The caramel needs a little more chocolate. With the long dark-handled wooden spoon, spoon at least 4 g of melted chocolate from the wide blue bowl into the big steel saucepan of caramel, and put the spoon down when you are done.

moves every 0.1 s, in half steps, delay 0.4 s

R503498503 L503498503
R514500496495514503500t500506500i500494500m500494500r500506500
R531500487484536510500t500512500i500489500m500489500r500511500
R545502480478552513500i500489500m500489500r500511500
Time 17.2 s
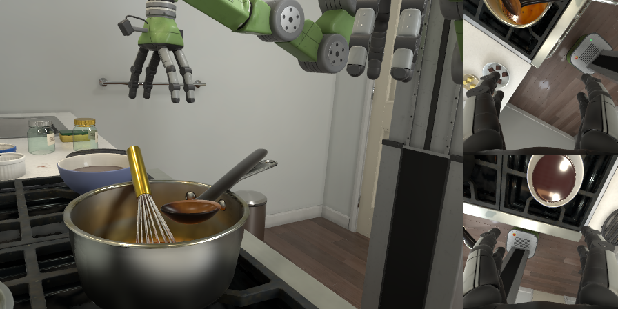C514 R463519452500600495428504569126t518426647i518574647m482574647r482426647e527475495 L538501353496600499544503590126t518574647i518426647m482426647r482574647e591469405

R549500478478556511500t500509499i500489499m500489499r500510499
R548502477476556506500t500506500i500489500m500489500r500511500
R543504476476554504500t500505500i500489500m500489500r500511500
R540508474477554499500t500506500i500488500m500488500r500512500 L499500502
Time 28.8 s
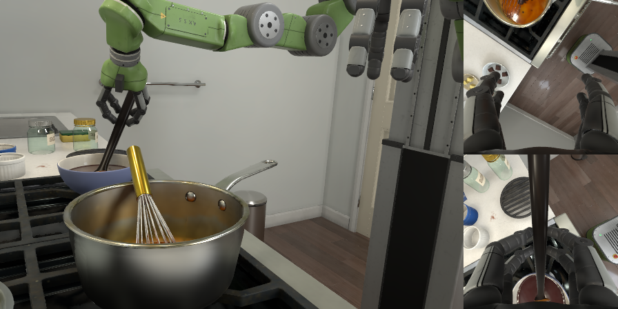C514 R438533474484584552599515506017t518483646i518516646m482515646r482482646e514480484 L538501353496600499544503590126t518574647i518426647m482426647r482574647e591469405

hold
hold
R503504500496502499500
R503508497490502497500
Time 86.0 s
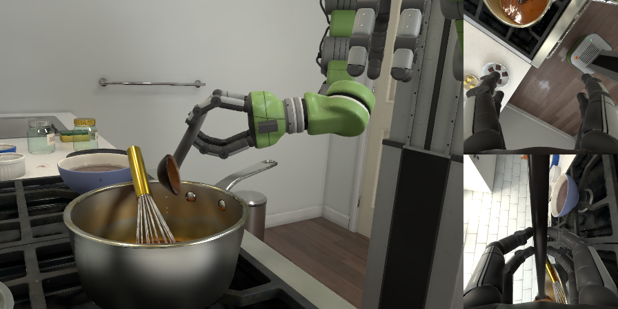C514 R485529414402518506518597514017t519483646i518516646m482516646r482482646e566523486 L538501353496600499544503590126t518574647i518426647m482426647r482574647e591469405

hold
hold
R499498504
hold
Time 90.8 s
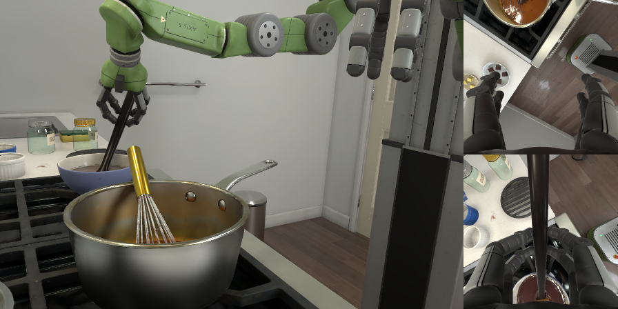C514 R438533474483584552599516507017t518483646i518516646m482516646r482482646e514485484 L538501353496600499544503590126t518574647i518426647m482426647r482574647e591469405

R504500501
hold
R503498503
hold
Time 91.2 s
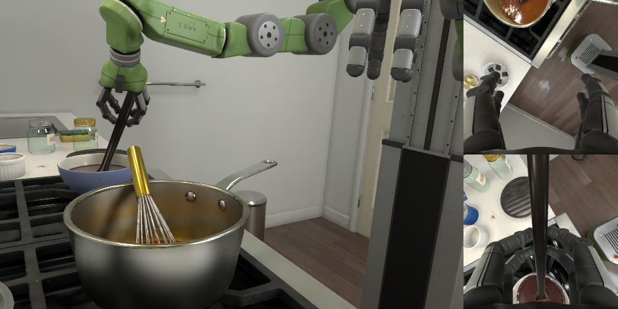C514 R438533473483584552599516507017t518483646i518516646m482516646r482482646e514485484 L538501353496600499544503590126t518574647i518426647m482426647r482574647e591469405

R503500503497502500500
R503504500493502499500
R504508501487504497500
R503512505481504495500
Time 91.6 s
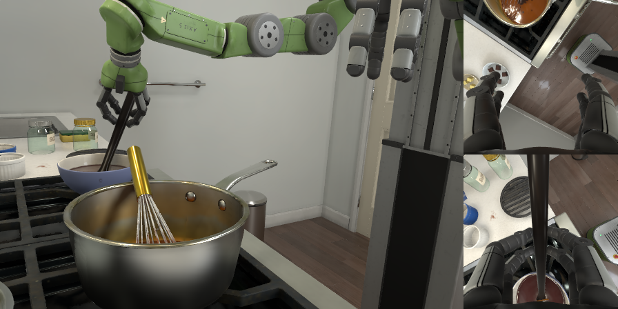C514 R438533473483584552599516507017t518483646i518516646m482516646r482482646e514485484 L538501353496600499544503590126t518574647i518426647m482426647r482574647e591469405

R503516513477504494500
R503518518474504494500
R506520524468502494500
R506520524463502495500
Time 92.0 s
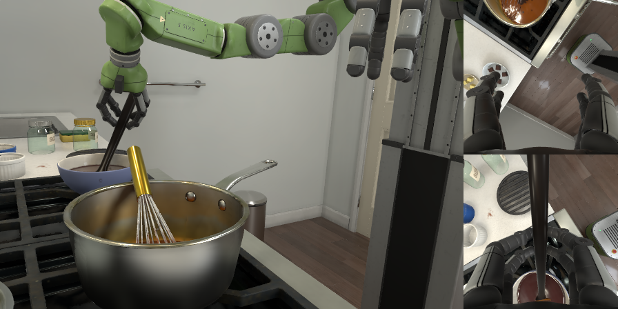C514 R439535473485587547599514504017t518483646i518516646m482516646r482482646e514486485 L538501353496600499544503590126t518574647i518426647m482426647r482574647e591469405

R506526524460502492500
R503528521457502493500
R500522518461502494500
R497506516472502493500
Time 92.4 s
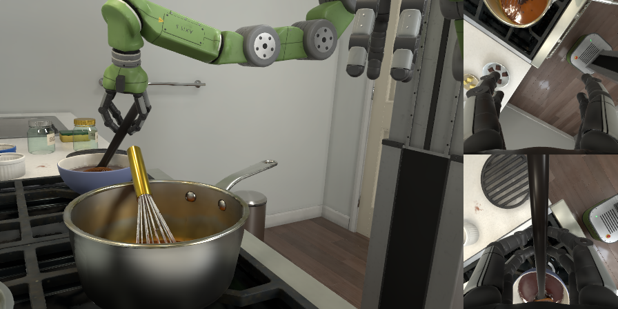C514 R439540476490595528599510499017t518483646i518516646m482516646r482482646e514491492 L538501353496600499544503590126t518574647i518426647m482426647r482574647e591469405

R493492518484500494500
R488484524490500497500
R487484528493500496500
R488484527495500496500
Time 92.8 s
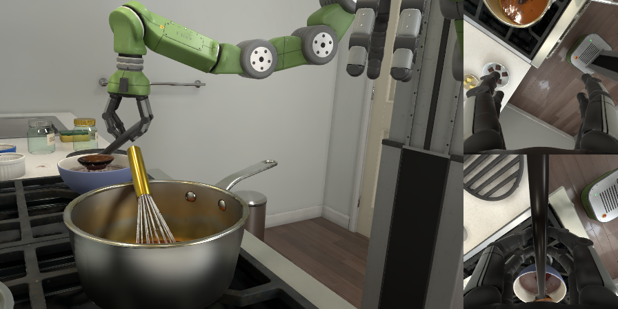C514 R439545479496600501600504496017t518483646i518516646m482516646r482482646e514498502 L538501354496600499544503590126t518574647i518426647m482426647r482574647e591469405

R491484521
R496486515
R498488509
R499490507
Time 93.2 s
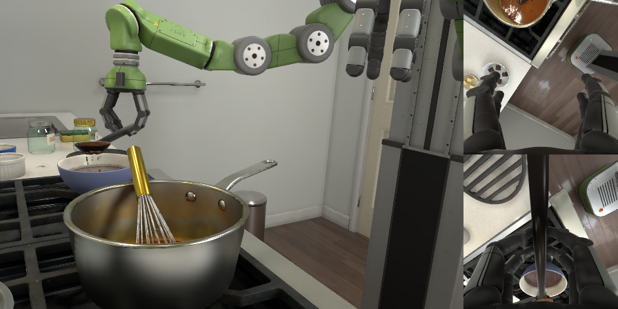C514 R436543483499600494600501496017t518483646i518516646m482516646r482482646e511496507 L538501353496600499544503590126t518574647i518426647m482426647r482574647e591469405

R501490506
R501490506
R501492506
R502492504
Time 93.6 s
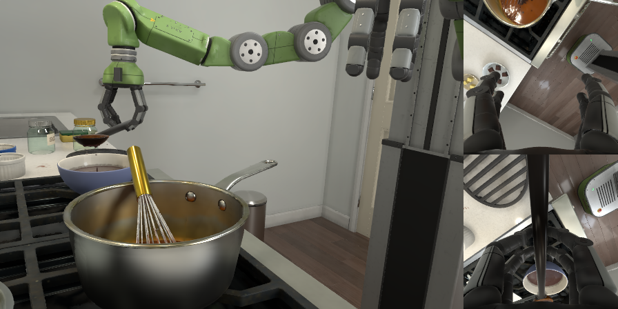C514 R435540486500600494600500496017t518483646i518516646m482516646r482482646e509494508 L538501354496600499544503590126t518574647i518426647m482426647r482574647e591469405

R503494505
hold
R517482473
R540458414503500500500
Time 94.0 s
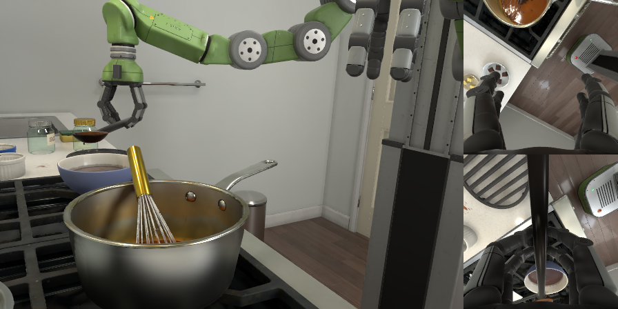C514 R434539487500600494600500496017t518483646i518516646m482516646r482482646e508493508 L538501353496600499544503590126t518574647i518426647m482426647r482574647e591469405

R576438340
R615426271
R651444243500500503500
R673478251498498509500t501516493i499476489m499476489r499523490
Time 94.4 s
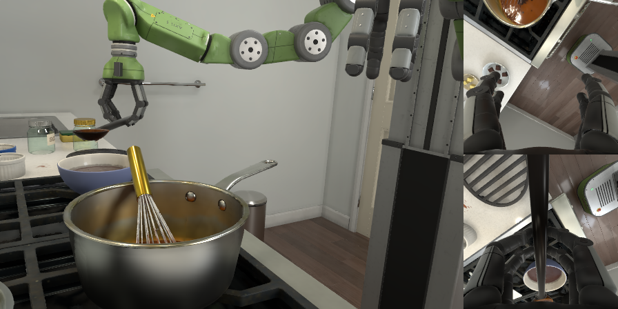C514 R436537483500600494600500496017t518483646i518516646m482516646r482482646e509492508 L538501354496600499544503590126t518574647i518426647m482426647r482574647e591469405

R663512308501498521500i499476489m499476489r499523490e601534410 Le497504497
R625522381505500541500i499476489m499476489r499523490
R583522444510500563500i499476488m499476488r499523490
R549518481516498581500i499476488m499476488r499523490
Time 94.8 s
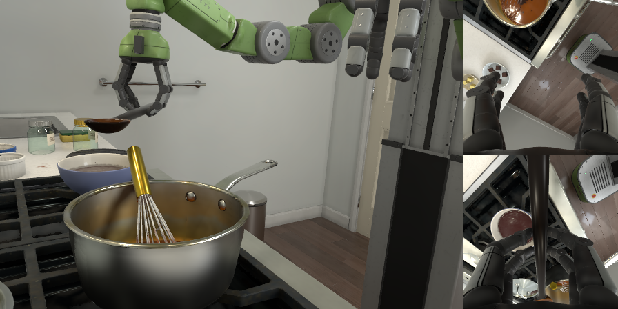C514 R461525437498600495600502496017t518483646i518516646m482516646r482482646e519488487 L538501353496600499544503590126t518574647i518426647m482426647r482574647e591469405

R528514497518496591500i499476489m499476489r499523490
R517510501517496595500
R512506502516494594500
R507500501516492587500
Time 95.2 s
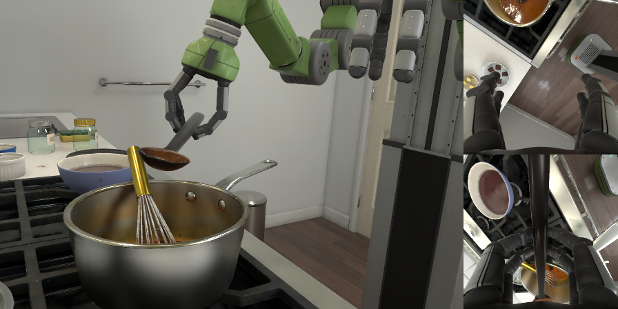C514 R484529414456590503590544498017t519483646i518516646m482516646r482482646e547503475 L538501353496600499544503590126t518574647i518426647m482426647r482574647e591469405

R503498500512490573500
R502500501508492556500
R502502504503494537500
hold
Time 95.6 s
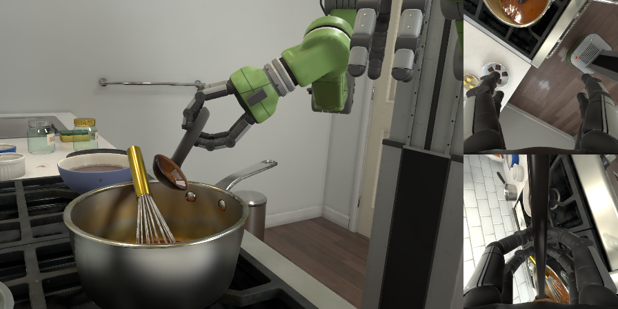C514 R485530414414551508552585507017t519483646i518516646m482516646r482482646e560515480 L538501353496600499544503590126t518574647i518426647m482426647r482574647e591469405

hold
hold
hold
hold
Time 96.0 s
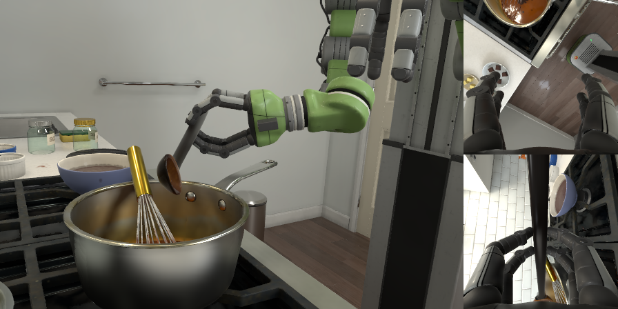C514 R485529414402519505519597514017t519483646i518516646m482516646r482482646e565522486 L538501353496600499544503590126t518574647i518426647m482426647r482574647e591469405

hold
hold
hold
hold
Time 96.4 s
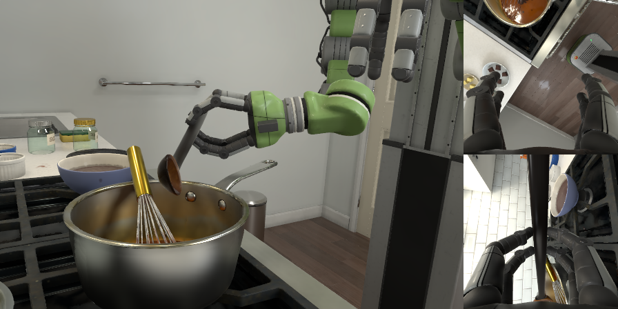C514 R485529414402518505519597514017t519483646i518516646m482516646r482482646e566522486 L538501353496600499544503590126t518574647i518426647m482426647r482574647e591469405

R499498504
hold
hold
hold
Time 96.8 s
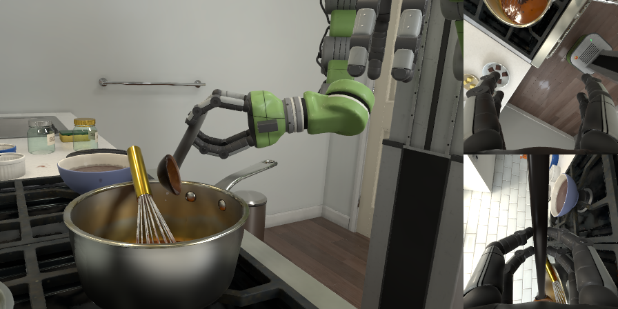C514 R485529414402518505519597514017t519483646i518516646m482516646r482482646e565522486 L538501353496600499544503590126t518574647i518426647m482426647r482574647e591469405

hold
hold
hold
hold
